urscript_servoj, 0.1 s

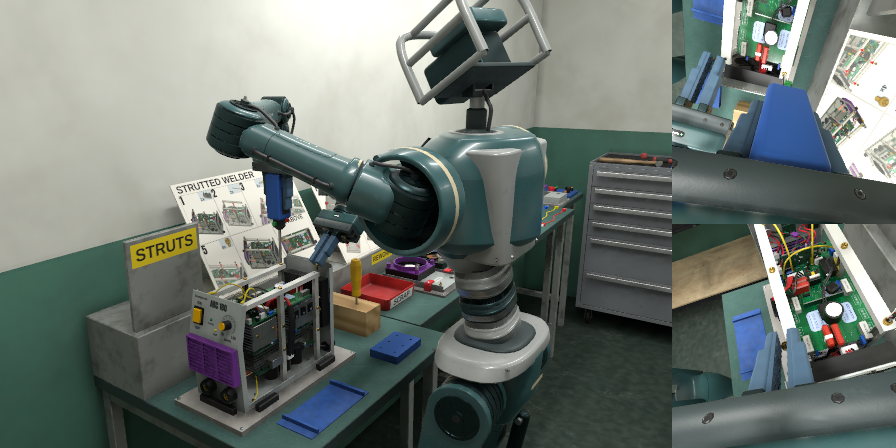R joints 78 33 -90 121 -105 40 4, 357 76 1068, 6 76 -65, 100 -8 0, 8. L joints 115 25 -100 90 -67 90 -25, 466 79 1186, 0 -1 -100, 100 4 0, 42. Torso joints 490. Base. Camera -421 1026 1480, 59 -77 -26, -80 -60 -2
servoj([1.3682, 0.5760, -1.5742, 2.1105, -1.8281, 0.6967, 0.0730]) # right
rq_move(237) # right
servoj([2.0038, 0.4317, -1.7533, 1.5686, -1.1766, 1.5670, -0.4291]) # left
rq_move(158) # left
set_torso([0.490])
set_base([0.000, 0.000, 0.0000])

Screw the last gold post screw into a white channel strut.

servoj([1.3637, 0.5718, -1.5758, 2.0801, -1.8041, 0.6882, 0.0355]) # right
rq_move(255) # right
servoj([1.9907, 0.4327, -1.7596, 1.5739, -1.1855, 1.5563, -0.4451]) # left
rq_move(181) # left
